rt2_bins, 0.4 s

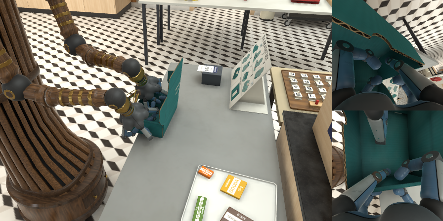R 661 -89 21, 26 44 -86, 68 -72 -17, 13, tips 0 1 178, 34 0 132, 0 34 132, -34 0 132. L 674 98 47, 31 41 -86, -95 21 -24, 17, tips 0 2 179, 34 0 132, 0 -35 132, -35 0 132. Base. Camera 967 -992 841, -18 78 -60, 97 23 0

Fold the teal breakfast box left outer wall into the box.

0 128 126 128 128 128 128 219 128 128 128 128 128 128 128 128 128 128 128 128 127 137 129 127 131 132 233 128 127 127 128 128 128 128 128 128 128 128 128 128 128 128
